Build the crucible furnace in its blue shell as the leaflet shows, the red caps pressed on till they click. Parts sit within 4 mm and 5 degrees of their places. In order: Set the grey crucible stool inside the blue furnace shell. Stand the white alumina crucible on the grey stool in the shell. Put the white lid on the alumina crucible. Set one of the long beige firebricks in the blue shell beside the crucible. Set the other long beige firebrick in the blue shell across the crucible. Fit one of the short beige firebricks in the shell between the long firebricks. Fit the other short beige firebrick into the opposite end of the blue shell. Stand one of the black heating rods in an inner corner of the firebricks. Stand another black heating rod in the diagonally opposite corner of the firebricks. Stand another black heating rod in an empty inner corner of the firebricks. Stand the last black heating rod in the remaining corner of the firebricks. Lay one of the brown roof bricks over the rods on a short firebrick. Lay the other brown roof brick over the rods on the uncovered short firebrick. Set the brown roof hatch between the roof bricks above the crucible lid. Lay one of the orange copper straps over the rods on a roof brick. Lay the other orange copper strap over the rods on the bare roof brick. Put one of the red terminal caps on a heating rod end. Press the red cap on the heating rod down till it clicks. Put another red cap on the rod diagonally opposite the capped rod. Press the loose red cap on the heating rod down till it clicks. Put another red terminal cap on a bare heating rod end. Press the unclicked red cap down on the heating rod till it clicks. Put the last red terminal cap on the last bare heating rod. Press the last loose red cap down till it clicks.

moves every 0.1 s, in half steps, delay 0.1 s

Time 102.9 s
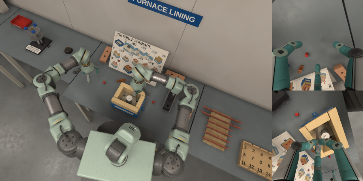C563 R518745369500600500400500491007t500489645i510506646m489507646e583695341 L433767410500600501409500542094t500555647i548472647m452473647e394699352

R519520498500500504500
R521528497501500506500
R516526497
R509524496
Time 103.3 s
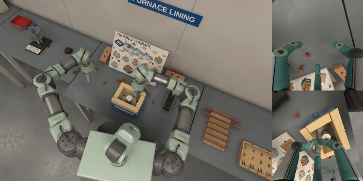C563 R520748369498600500400498491007t500489645i510506646m489507646e585697340 L433767410500600501409500542094t500555647i548472647m452473647e394699352

R505524497
R503528496
R501530497
R501522497
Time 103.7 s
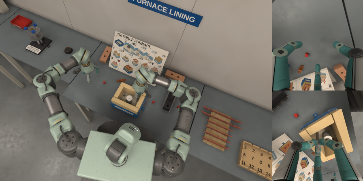C563 R521752369497600500400497491007t500489645i510506646m489507646e587700339 L433767410500600501409500542094t500555647i548472647m452473647e394699352

hold
hold
hold
hold
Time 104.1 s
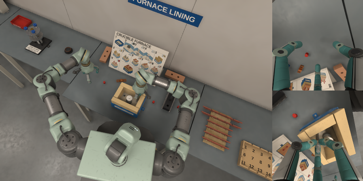C563 R521755369497600500400497491007t500489645i510506646m489507646e586702339 L433767410500600501409500542094t500555647i548472647m452473647e394699352

Rt500512494i483492490m516490490
Rt500499500i499500500m501500500
Rt500499500i501501500m499501500
Rt500498500i502501500m498501500
Rt500497499i503502499m498501499
Rt500493500i506503500m495503500
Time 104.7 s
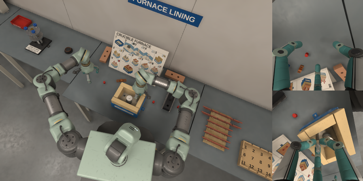C563 R521755369497600500400497491012t500487646i512507647m487508647e586702339 L433767410500600501409500542094t500555647i548472647m452473647e394699352

Rt500493500i506503500m495503500
Rt500495501
hold
Ri501501500
